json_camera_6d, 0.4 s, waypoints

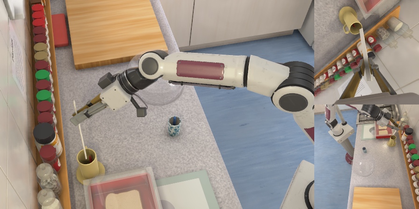R -221 35 1053, -78 49 38, -7 53 -84, 15. Camera 1117, 1 -62 -78
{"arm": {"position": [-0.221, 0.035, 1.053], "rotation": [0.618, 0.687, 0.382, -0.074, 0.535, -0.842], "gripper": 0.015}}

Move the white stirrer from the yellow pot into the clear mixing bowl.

{"arm": {"position": [-0.194, -0.010, 1.074], "rotation": [0.605, 0.736, 0.303, -0.160, 0.486, -0.859], "gripper": 0.000}}
